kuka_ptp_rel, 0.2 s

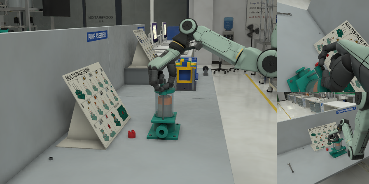R joints 24 11 104 29 -91 -47, 579 -103 182, 0 -1 -100, 86 50 -1, 0, tips 12 44 128, 35 66 131, 8 54 85, -13 50 75. Torso joints 828. Base. Camera 436 1216 448, 17 -96 -20, -98 -17 -1

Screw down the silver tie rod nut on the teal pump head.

SET_thumb({thumb_x 2.9, thumb_y 3.2, thumb_z -0.9})
SET_index({index_x -3.0, index_y -3.5, index_z -1.6})
